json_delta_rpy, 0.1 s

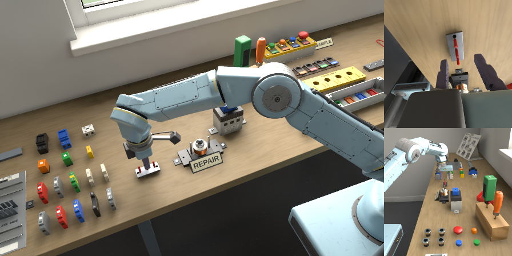R 385 575 65, 0 -1 -100, 100 7 0, 46. Base. Camera -157 584 727, 68 -19 -71, -32 -95 -6

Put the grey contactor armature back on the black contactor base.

{"arm": {"position": {"x": -0.1, "y": 0.1, "z": -7.6}}}
